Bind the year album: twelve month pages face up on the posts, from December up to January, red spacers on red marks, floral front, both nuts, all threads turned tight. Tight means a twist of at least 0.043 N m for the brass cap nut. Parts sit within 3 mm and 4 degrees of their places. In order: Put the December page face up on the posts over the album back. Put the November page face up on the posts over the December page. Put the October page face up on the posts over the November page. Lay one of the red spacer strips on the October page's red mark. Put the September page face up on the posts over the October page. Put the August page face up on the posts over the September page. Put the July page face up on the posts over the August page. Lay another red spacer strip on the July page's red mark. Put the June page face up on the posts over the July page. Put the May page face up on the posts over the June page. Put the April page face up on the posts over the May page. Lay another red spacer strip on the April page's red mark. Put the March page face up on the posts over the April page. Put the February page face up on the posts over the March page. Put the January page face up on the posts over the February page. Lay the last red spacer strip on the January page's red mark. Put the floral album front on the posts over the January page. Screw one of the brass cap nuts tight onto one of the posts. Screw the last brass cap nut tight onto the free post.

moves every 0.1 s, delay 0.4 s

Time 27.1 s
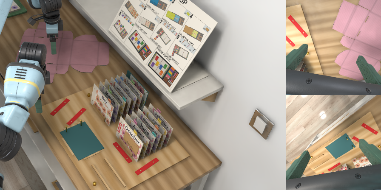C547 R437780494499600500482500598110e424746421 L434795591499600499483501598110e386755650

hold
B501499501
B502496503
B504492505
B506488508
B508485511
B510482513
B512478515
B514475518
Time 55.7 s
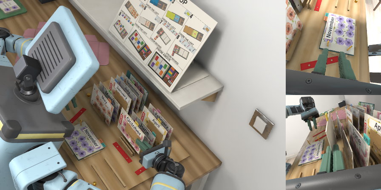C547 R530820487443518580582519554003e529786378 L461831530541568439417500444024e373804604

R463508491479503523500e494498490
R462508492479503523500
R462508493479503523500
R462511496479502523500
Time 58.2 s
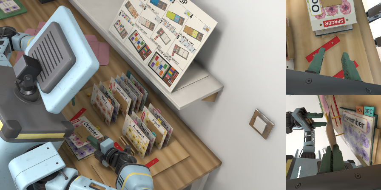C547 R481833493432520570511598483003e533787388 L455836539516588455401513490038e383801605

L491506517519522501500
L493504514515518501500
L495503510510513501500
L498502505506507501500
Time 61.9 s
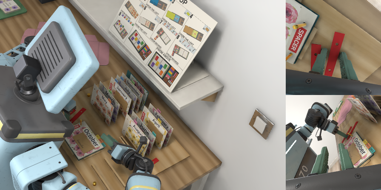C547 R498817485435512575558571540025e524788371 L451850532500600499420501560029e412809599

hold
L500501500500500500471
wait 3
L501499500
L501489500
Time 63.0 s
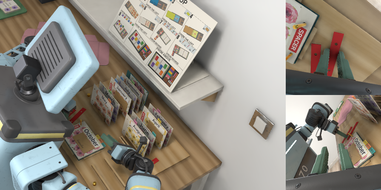C547 R498817485435511575558571540025e524788371 L451848533500600499420501560019e412808599

Re501497501 L512489489500517500500e519486493
L506495494500509500500e509490498
L502498498500503500500
R500500500 L500500500
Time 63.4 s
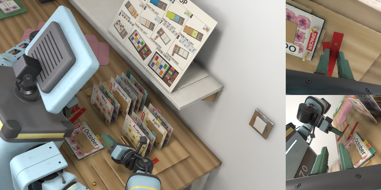C547 R498817485435511575558571540025e524789371 L456839528500600499437501578019e423798597

hold
L501500499
L504502491
L507503482
L509503478
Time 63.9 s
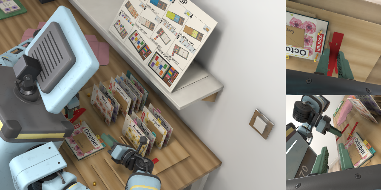C547 R498817485435511575558571540025e524788371 L458837526500600499444501583019e425795596

L508503479
L505505487
L502506496
L500506500499501500500
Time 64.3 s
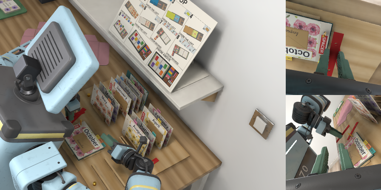C547 R498817485435511575558571540025e524788371 L459838521500600499444500583019e432796591

L499506500
L499506500
hold
hold
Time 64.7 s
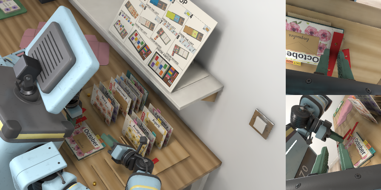C547 R498817485435511575558571540025e524788371 L461840517500600499444501583019e435797589

L500506500
L500513500
L500516501
L500515501
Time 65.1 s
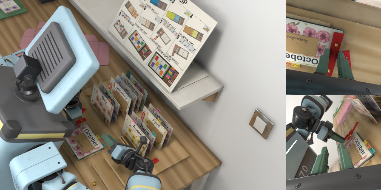C547 R498817485435511575558571540025e524788371 L461841517500600499445501583019e435798589

L500509500
L500504500500500500511
hold
hold
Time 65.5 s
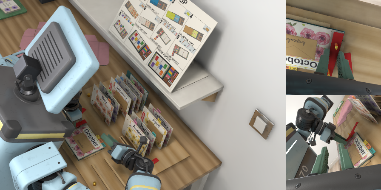C547 R498817485435511575558571540025e524788371 L461847517500600499445501583019e433802589

L500500500
L500498500
L500488500
L500478501500499500500
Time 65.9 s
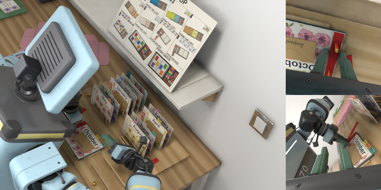C547 R498817485435511575558571540025e524788371 L461848517500600499445501583030e433803589

L498473510496495501500
L495474521490491503494
L491483535484486504500
L489492544480482505500
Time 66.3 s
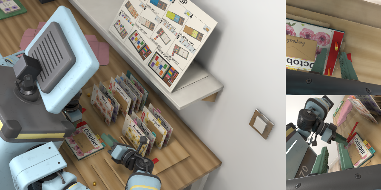C547 R498817485435511575558571540025e524788371 L461843517500600499444501583030e434800589

L488495548478480506500e420504523
L489495547478480506500e426500514
L493495546478480506500
L498496545478479507500
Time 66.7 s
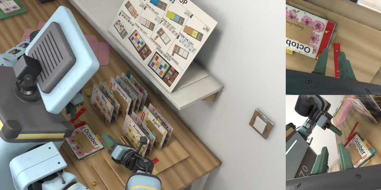C547 R498817485435511575558571540025e524788371 L458835530496597477428514569024e412800601

L508497542478479507500
L520499538478479506500
L532501532478480506500
L541502528478480506500
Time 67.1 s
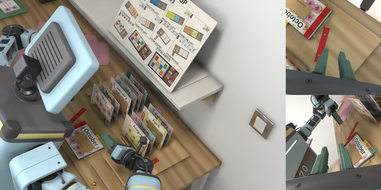C547 R498817485435511575558571540025e524788371 L456833550499584445410523537024e385800605

L546503527478480506500
L548503527478479506500e529513496
L549503527479479506500
L549502528479479506500
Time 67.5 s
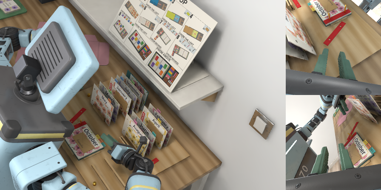C547 R498817485435511575558571540025e524788371 L469832565512561422402520500024e385805604

L549503528478479505500
L547503528479480505500
L538502522484484505500
L527501515488489504500
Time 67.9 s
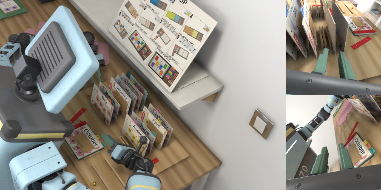C547 R498817485435511575558571540025e524788371 L490833577533536413406504466024e398811601

L515500507494494502500
hold
hold
hold
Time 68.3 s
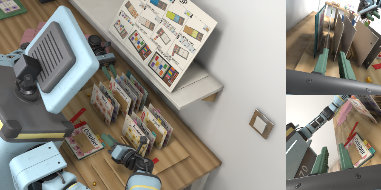C547 R498817485435511575558571540025e524788371 L507834587551517416417486446024e411816597

L505500493
L511499486500500499493
L514499479500500498500
L515499477501500497500
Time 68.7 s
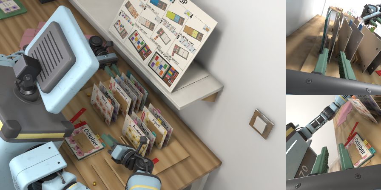C547 R498817485435511575558571540025e524788371 L508834587553517417418485445024e412816596

L513499479502500496500
L510499484502500497483
L505500491502500498500
hold
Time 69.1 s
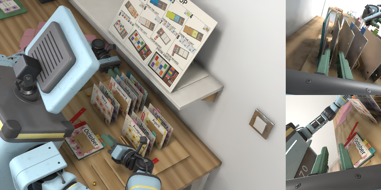C547 R498817485435511575558571540025e524788371 L513834579553516417418487445017e413818595

L499500500500500500500
L500499501
L500491501
L501481501
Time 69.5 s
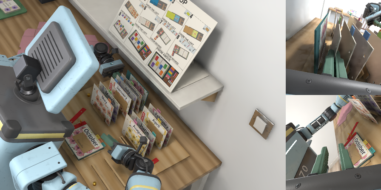C547 R498817485435511575558571540025e524788371 L516833575554516417417491445001e414819594

L503472503499500502500
L506466505497500503500
L509460509492499506500
L511456512487498508500e518488497
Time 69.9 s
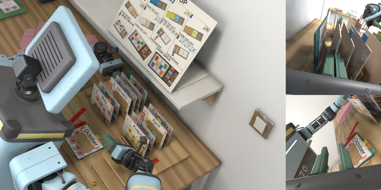C547 R498817485435511575558571540025e524788371 L516830575554516417417491445001e413818595

L512454515483497509500e520491495
L511456515482497509500e519491494
L508465512485497507500e515493496
L506475508489498505500e511496495
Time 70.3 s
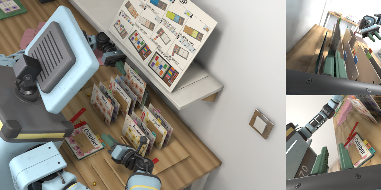C547 R498817485435511575558571540025e524788371 L519813579554511416419478445001e418811595

L503488505494499503500
hold
hold
L500500500
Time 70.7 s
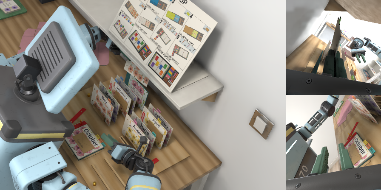C547 R498817485435511575558571540025e524788371 L523798584556500417425457450001e425808593

L499500499
L492500494500500501500
L483501487499501502500
L471501479499501503500
L463501472499501505500
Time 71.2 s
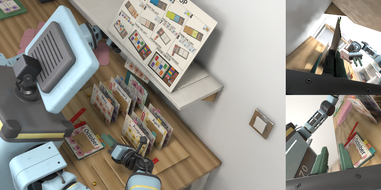C547 R498817485435511575558571540025e524788371 L523796584556499417425456450001e425808592

L459501469498502506500
L459501468498503506500e454505509
L459501469499502506500
L459501468499502506500
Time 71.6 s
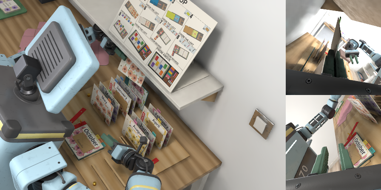C547 R498817485435511575558571540025e524788371 L512797576555501417427451451001e410815597

L463504466498502505500
L468508463498503505500
L476513458499503506500
L484517455499502506500
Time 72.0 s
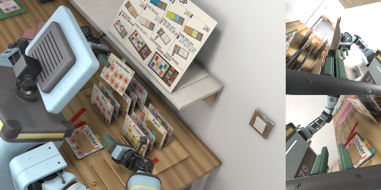C547 R498817485435511575558571540025e524788371 L494797563553505415431444454001e391816601

L488520454498502506500
L489520455499502505500
L489520455499502505500
L490519457499502505500
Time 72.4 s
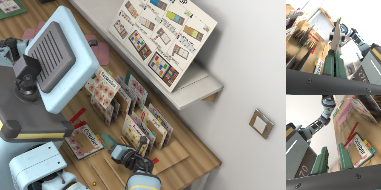C547 R498817485435511575558571540025e524788371 L482803545550507413435437458001e380817600

L492515466499502504500
L494510476499501503500
L497505488e502498501
L499502496
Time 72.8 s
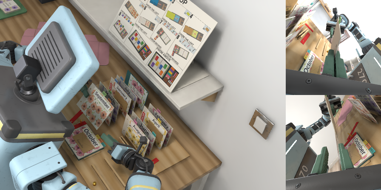C547 R498817485435511575558571540025e524788371 L477811526546510412439431460001e379820599

hold
hold
R495499506
R489499514
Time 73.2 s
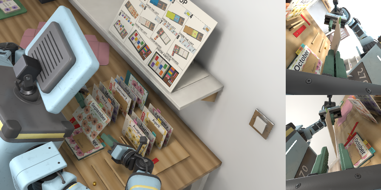C547 R498817485435511575558571540025e524788371 L475814519545510412441429461001e380820599

R484499520499500500500
R483499522
R485500520
R489500515500500499476
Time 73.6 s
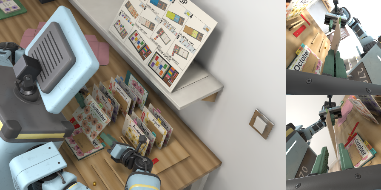C547 R495816488435511575558571540025e526788374 L475814519545510412441429461001e380820599

R494500508
hold
R500500500
L500500500500500500523
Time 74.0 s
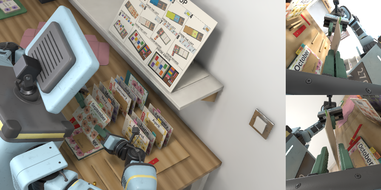C547 R489816496435513575558571539019e530789382 L475814519545510412441429461001e380820599

hold
hold
hold
R501500499500500501500 L499500502
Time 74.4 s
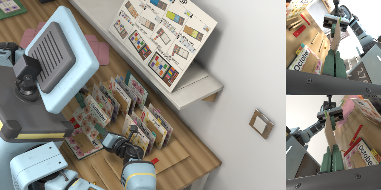C547 R489816497435513575559571539001e531789382 L475814519545510411441429462011e380820599

R504502493498500502500 L495499510
R506505487495501504500 L490499518502501500500
R502510487489502510500e496494492 L485504518509503498500
R496515491482502516500 L484511513517504494500
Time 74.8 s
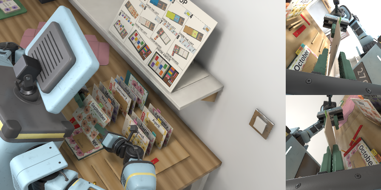C547 R489816497435513575558571539001e531789382 L475814520545510411441429462024e380820599

R493519494478502519500 L486516508523506492500
R492520494477502519500 L487519504527507491500
R491520493478503519500 L487520503529507491500
R491518494479503518500 L487520503529507491500
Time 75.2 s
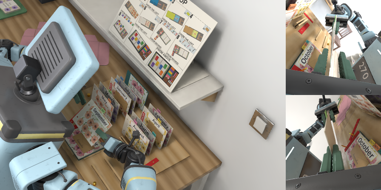C547 R490820492434515574548584526001e529787379 L470816527543520412436438455024e374815600

R493515495482502515500 L488519504528507491500
R496511497487501510500 L489518504527506491500
R498506498494501505500 L491514503522505493500
L494510502515504495500
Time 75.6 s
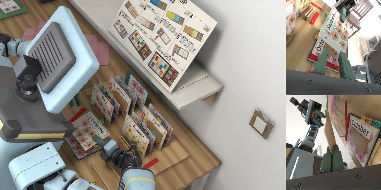C547 R486829489432518571521598495001e530787381 L464825528540548422424470443024e372809602

R500500500500500500500 L497505502508502498500
hold
hold
L500500499500500500500
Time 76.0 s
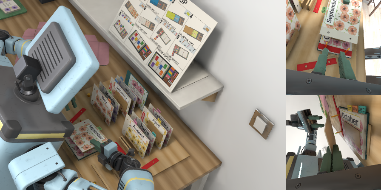C547 R485831489431519570511598483001e531786382 L460831529541566437417498444024e372806603

hold
L500500500
R499500501
R495501505
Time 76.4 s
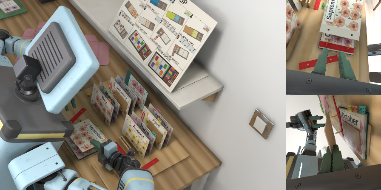C547 R485831489431520570511598483001e531786382 L460831530541568439417500444024e372806603

R490502510
R488502512500501500500e506501515
R489502511e505502514
R493504507
R498506502
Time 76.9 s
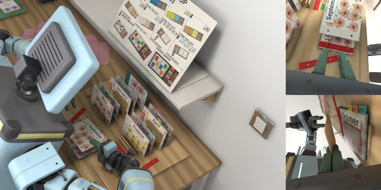C547 R483832490431520570511598483001e532787385 L460831530541568439417500444024e372806603

R500507500
R500507500
R500504500
hold
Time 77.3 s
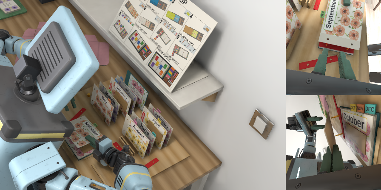C547 R479833494432520570511598483001e534788389 L460831530541568439417500444024e372806603

R500500500
hold
R500501500
R500505501497500498500
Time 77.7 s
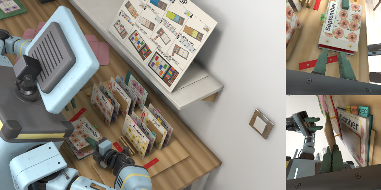C547 R480835494432520570511598483001e534790389 L460831530541568439417500444024e372806603

R499509502494500496540
R499507501495500497540
R501504499498500498540
R506501492500500499537
R511499484
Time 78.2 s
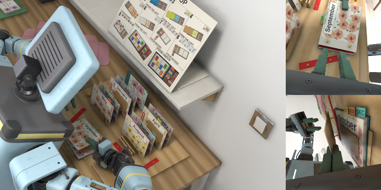C547 R479837494432525569513597479002e534788391 L460831530541568439417500444024e372806603

R515498478
R518496476502499498470e486502467
R523492472509498492500e478509456
R528488467515497485500
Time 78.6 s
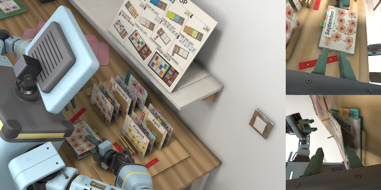C547 R482838491433527569515596477054e533786388 L460831530541568439417500444024e372806603

R532485466518496481500
R535485468520496479500
R540488475521495479500
R546493482521495479500
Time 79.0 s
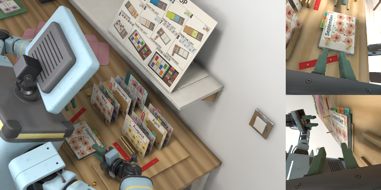C547 R491835479435527571527596489024e524787370 L460831530541568439417500444024e372806603

R549497491521495479500
R550501499522496479500
R549504508522496479500e520500524
R547507516521496479500
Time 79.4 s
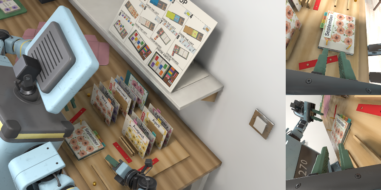C547 R508830467438526574556581518024e515788360 L460831530541568439417500444024e372806603

R544508525521496479500
R539511528520496480500
R530509525516497484500
R520507518511498489500
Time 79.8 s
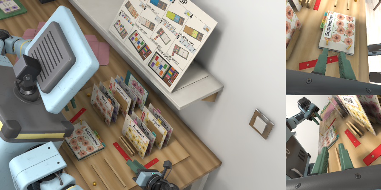C547 R529832469441521578575549543024e522788368 L460831530541568439417500444024e372806603

R510503510506499494500
R503501504
hold
hold
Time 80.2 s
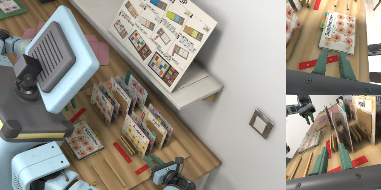C547 R543836478442517580581519555024e530793382 L460831530541568439417500444024e372806603

R496500506
R491500513500501499493e501497502
R485500519501501498500e502497504
R483500521502500497500
R485500518502500497500
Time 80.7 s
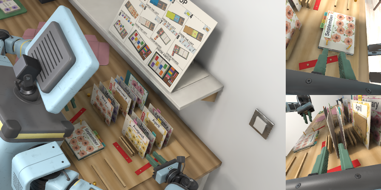C547 R544836479442517580581516556024e531794383 L460831530541568439417500444024e372806603

R488500514502500497483
R493500507
R498500502
hold
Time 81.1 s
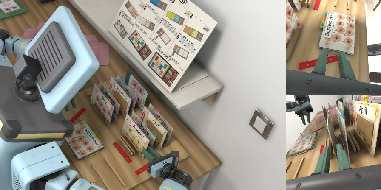C547 R538836487443517580582512556017e532793385 L460831530541568439417500444024e372806603

R500498500
R500489500
R501478501
R504468503499500502500
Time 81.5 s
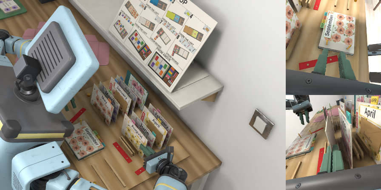C547 R536836490443517581582510556001e532794386 L460831530541568439417500444024e372806603

R505463503497500505500e500483498
R497466499491501511500e498480494
R485473493485502516500
R473486488482503520500
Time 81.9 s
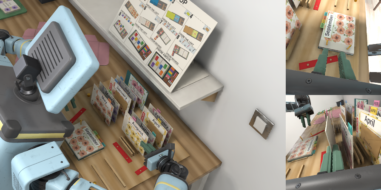C547 R536827491443517581582511556001e532791385 L460831530541568439417500444024e372806603

R464498486480503522500
R459506486479503523500
R458507487479503523500
R457508488479503523500e492497486
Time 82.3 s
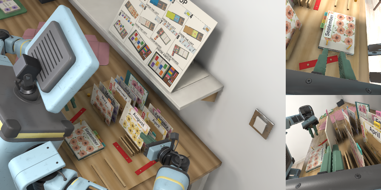C547 R531816489441519579578539549001e530784380 L460831530541568439417500444024e372805603

R457509488479503523500e493497488
R458511492479503523500
R458514497479503523500
R459519507480503523500
